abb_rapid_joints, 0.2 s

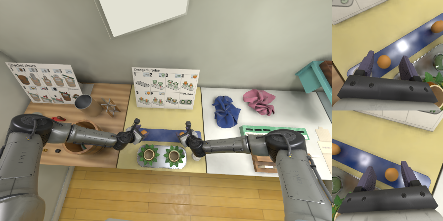R joints 59 30 -122 100 -12 -46 -80, 428 -79 96, 59 38 -71, 55 -84 0, 62. L joints 61 43 -125 104 -19 -34 -81, 413 172 96, 53 -42 -74, -62 -79 0, 62. Torso joints 618. Base. Head 5 66. Camera 219 6 884, 40 4 -91, 9 -100 0
T_ROB_R: MoveAbsJ [58.7,29.9,-122.3,100.4,-12.1,-46.1,-80.1], vmax, fine, tool0;
T_ROB_R: g_MoveTo 61.6;
T_ROB_L: MoveAbsJ [60.6,42.8,-125.0,103.7,-19.0,-34.1,-81.3], vmax, fine, tool0;
T_ROB_L: g_MoveTo 61.9;
Set_torso [618.1];
Set_base [0.0,0.0,0.0];
Set_head [5.3,66.0];

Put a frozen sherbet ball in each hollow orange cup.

T_ROB_R: MoveAbsJ [57.8,29.5,-121.9,98.5,-13.0,-45.2,-79.4], vmax, fine, tool0;
T_ROB_L: MoveAbsJ [59.6,42.4,-124.4,101.7,-20.0,-33.1,-80.6], vmax, fine, tool0;
Set_base [0.0,-0.1,0.0];
Set_head [5.2,66.0];
